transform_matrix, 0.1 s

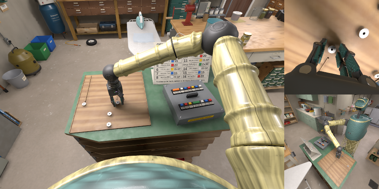R 656 145 918, 0 0 -100, -31 95 0, 40. Base. Head -1 48. Camera 130 -2 1567, 67 -1 -74, -2 -100 0
matrix: -0.951 -0.310 -0.002 0.656 -0.310 0.951 -0.002 0.145 0.003 -0.001 -1.000 0.918; gripper: 0.040
base: 0.000 0.000 0.000
head: -0.019 0.839

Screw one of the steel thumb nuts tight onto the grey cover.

matrix: -0.951 -0.310 0.000 0.656 -0.310 0.951 -0.001 0.145 0.000 -0.001 -1.000 0.913
